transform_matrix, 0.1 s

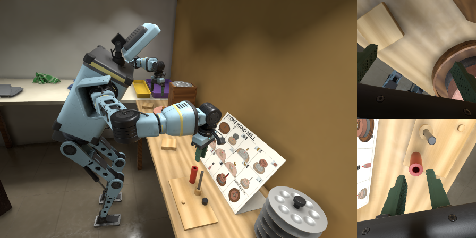R 497 -525 975, -1 1 -100, -79 -62 0, 30. L 380 311 965, 0 0 -100, 61 -80 0, 110. Base. Camera 230 -1137 1476, 21 87 -45, 98 -18 11
right matrix: 0.618 -0.786 -0.006 0.497 -0.786 -0.618 0.005 -0.525 -0.008 0.002 -1.000 0.975; gripper: 0.030
left matrix: 0.795 0.606 0.003 0.380 0.606 -0.795 -0.001 0.311 0.002 0.003 -1.000 0.965; gripper: 0.110
base: 0.000 0.000 0.000

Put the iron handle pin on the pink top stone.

right matrix: 0.619 -0.786 -0.004 0.503 -0.786 -0.619 -0.001 -0.568 -0.002 0.004 -1.000 0.975
left matrix: 0.796 0.606 0.003 0.380 0.606 -0.796 0.000 0.311 0.002 0.002 -1.000 0.965
